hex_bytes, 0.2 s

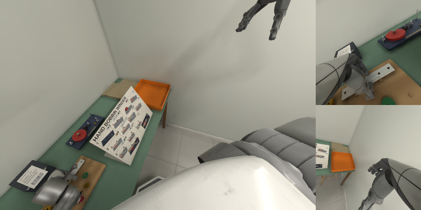R 373 121 479, 0 100 0, -45 0 90, 104, tips 9 -10 133, 25 112 135, 7 113 135, -11 113 131. L -492 716 92, 6 99 14, 95 -1 -31, 11, tips 16 -31 123, 18 -70 124, 7 -47 74, -11 -44 66. Base. Camera 736, 0 76 66, 100 0 0

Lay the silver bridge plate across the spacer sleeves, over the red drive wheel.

80080080080080080000080080080080080080080080080080080080081580A75A800800800FFF800800800800800800800800800800800800800800800
